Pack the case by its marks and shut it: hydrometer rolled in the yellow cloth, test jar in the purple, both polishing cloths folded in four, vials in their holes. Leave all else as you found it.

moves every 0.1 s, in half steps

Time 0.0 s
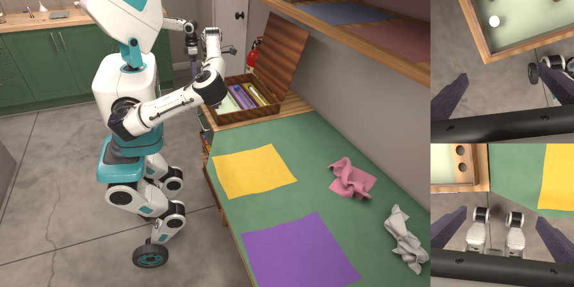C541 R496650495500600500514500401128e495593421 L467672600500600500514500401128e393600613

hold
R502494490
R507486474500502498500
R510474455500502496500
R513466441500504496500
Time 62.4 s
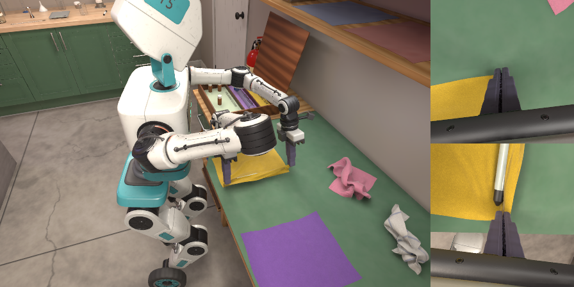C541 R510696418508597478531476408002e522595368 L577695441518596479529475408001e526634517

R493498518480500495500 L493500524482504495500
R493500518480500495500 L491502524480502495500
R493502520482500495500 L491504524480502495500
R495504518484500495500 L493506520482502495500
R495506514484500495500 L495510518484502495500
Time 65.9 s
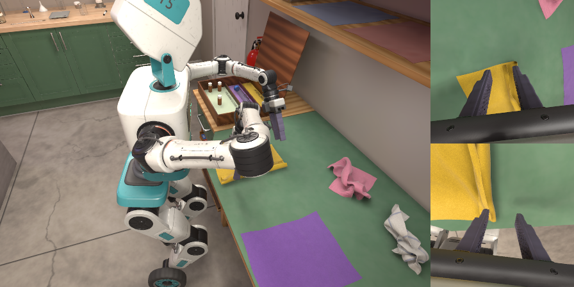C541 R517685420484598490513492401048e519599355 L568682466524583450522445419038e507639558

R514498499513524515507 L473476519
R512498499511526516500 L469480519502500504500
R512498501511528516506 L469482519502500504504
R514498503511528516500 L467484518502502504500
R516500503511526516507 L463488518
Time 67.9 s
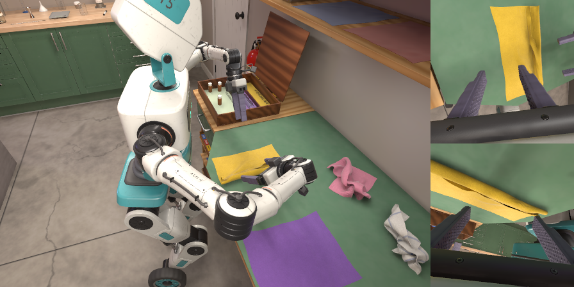C541 R537685424460564566420510441114e509623332 L526669485516589457527454415059e482629577

R522498505511526516507 L461492518
R522498505513526515500 L461492516502500504500
R522500503513526515504 L459492516504500504504
R522500503511522514500 L465492514
R518500503509520512503 L470492511
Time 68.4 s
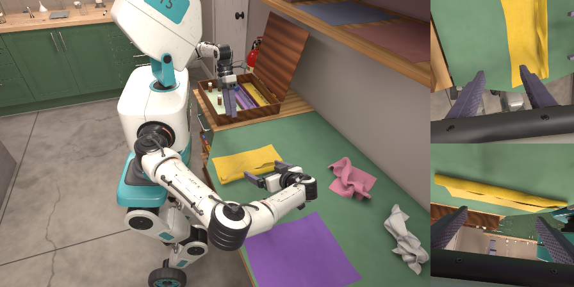C541 R543684425468551580408502462128e506628329 L515666489514590459528457414063e474627580

R514498501506516508500 L478494509500500502500
R508498502504510506500 L484496507502500502500
R504500500 L492500504
R502500500
hold
hold
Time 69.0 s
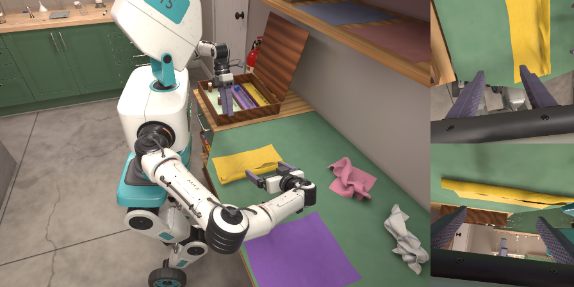C541 R545684425472548583405500468128e505630328 L513666490514591460528458414063e471626581

R497504512504500502500
R495506524510500504500e510508510
R494510536512502503500
R492512542514502505500
R488512549516500507500
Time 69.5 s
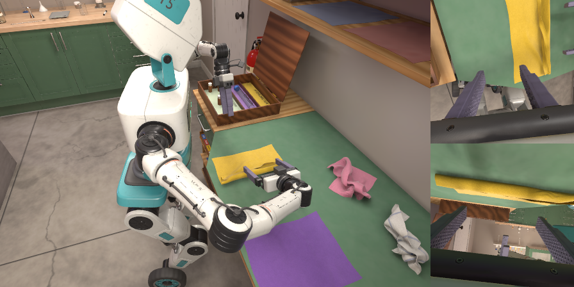C541 R543686433471539587405499468128e507633331 L513666490514591460528458414063e471627581

R490514549518500505500
R492520536516500505500
R497522522512500503500
R498520510508500502500
R500518502504502502500
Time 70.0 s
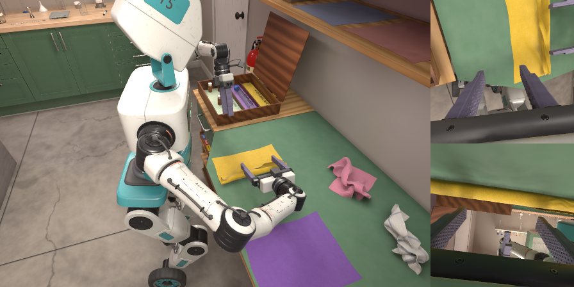C541 R541691441469526591405499468128e510643335 L513666490514591460528458414063e471626581

R500510500
R500504500
hold
hold
R500502498
R500506498
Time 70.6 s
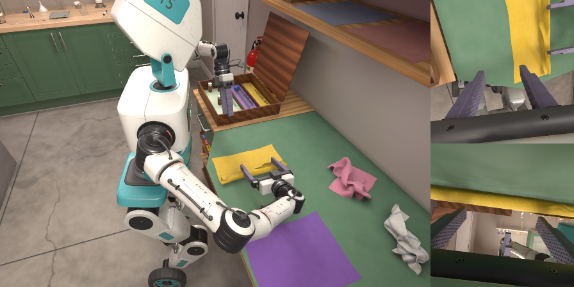C541 R541693441470526592405499469128e510644335 L513666490514591460528458414063e471627581

R500506498
hold
hold
R500502500
R500502504
R496504510
